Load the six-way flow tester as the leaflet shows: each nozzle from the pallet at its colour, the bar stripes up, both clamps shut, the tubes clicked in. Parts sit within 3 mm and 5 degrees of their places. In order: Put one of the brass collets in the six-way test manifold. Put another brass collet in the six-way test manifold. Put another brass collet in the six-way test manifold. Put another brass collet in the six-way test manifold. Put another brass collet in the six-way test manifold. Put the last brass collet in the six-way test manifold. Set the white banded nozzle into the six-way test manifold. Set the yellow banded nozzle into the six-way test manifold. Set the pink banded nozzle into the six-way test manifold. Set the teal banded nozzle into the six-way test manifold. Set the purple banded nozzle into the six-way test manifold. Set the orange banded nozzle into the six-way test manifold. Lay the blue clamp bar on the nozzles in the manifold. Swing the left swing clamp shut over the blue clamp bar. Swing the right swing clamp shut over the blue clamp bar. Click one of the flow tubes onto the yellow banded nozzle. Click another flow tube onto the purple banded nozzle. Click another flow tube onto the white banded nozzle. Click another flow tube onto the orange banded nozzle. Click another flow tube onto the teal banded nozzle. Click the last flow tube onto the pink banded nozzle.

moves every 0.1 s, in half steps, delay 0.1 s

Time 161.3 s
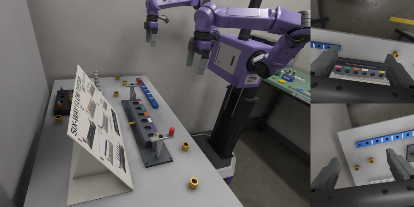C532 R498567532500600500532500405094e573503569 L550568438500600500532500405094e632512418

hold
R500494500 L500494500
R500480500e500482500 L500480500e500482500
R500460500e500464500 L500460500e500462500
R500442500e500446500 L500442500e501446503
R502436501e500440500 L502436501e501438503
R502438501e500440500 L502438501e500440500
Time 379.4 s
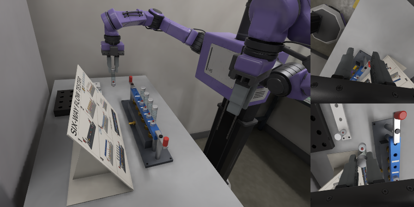C532 R460582444499600500594501535021e501529518 L556555339500600500427500432036e635526326

R633496434e507472481
R631496436e506474474
R623498439e504478469
R599508451
R572520466
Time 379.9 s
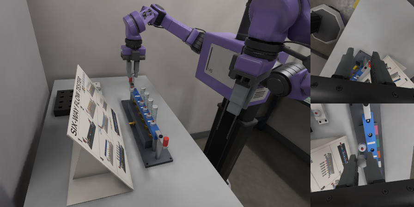C532 R484581432500600500594500535021e502524515 L556554339500600500427500432036e634525326

R540520481
R519514490
hold
hold
hold
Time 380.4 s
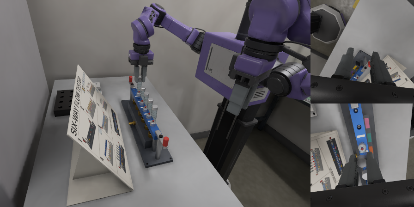C532 R491584429500600500594500535021e502523512 L556555339500600500427500432036e635525326

R503508499
R503516499
R502524501
R502526501
R499528502
R500528500
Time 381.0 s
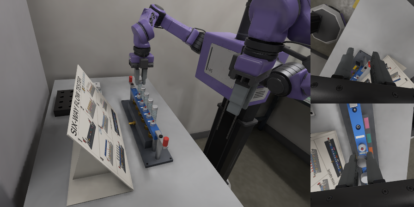C532 R491587429500600500594500535021e502524512 L556555339500600500427500432036e635525326

R502522501
hold
R500508500
R500498500
R500494500
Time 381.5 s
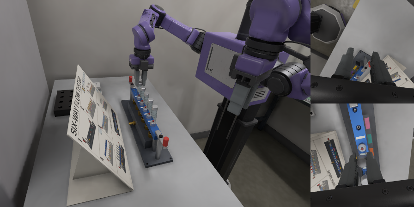C532 R491588429500600500594500535021e502524512 L556555339500600500427500432036e635526326

hold
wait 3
R502500501
hold
hold
hold
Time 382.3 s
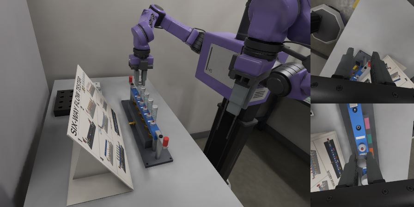C532 R491588429500600500594500535021e502524512 L556554339500600500427500432036e635525326

hold
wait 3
R500500500500500500514
hold
hold
hold
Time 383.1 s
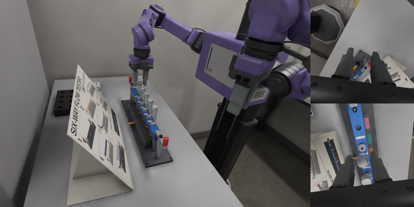C532 R491588429500600500594500535035e502524512 L556555339500600500427500432036e635525326

R500500500
R500484500
R500460500
R480448507
R450452519500500500506
R413478530
R385510541e489530513
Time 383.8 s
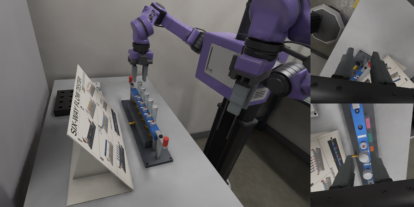C532 R489582429500600500594500535035e503522512 L556555339500600500427500432036e635525326

R370538546e481548510
R363556547
R362564549
R362566549502498501500
R362566549
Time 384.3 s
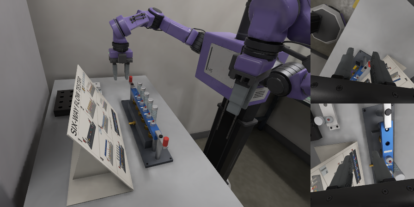C532 R466588437501600500594499535041e500529514 L556554339500600500427500432036e635525326

R362566549
R382566542e486554469
R412564532e489550474
R447550520
hold
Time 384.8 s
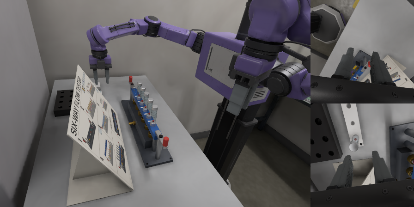C532 R442600446501600500593499536041e497539508 L556555339500600500427500432036e635525326

R490514505
hold
R498502499
hold
hold
R500502500
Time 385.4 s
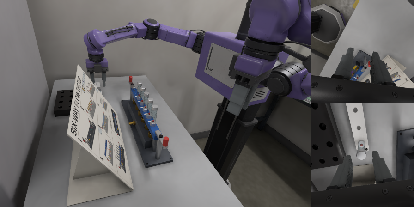C532 R439604447500600500593499536041e497541507 L556555339500600500427500432036e635525326

R500516500499502502500
R497532501
R497540501
R497536501
R499524502
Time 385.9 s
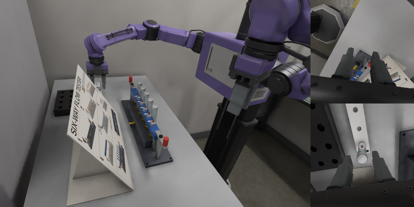C532 R439608447500600500594500535041e497542507 L556555339500600500427500432036e635525326

hold
hold
R502502501500500500460
hold
hold
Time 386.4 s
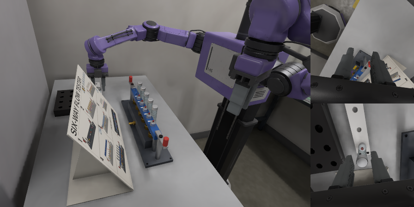C532 R439610447500600500594500535022e496544507 L556554339500600500427500432036e635525326

R500500500
R500498500
R500482500
R504460500
R523436496
R546420492e509462532
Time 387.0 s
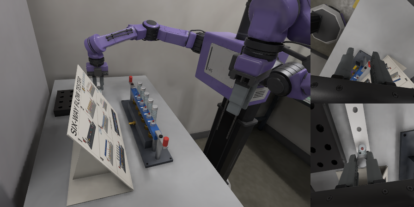C532 R439607447500600500594500535021e496543507 L556555339500600500427500432036e635525326

R579418490
R605424485
R620430485
R630436482
R631436483e521458540
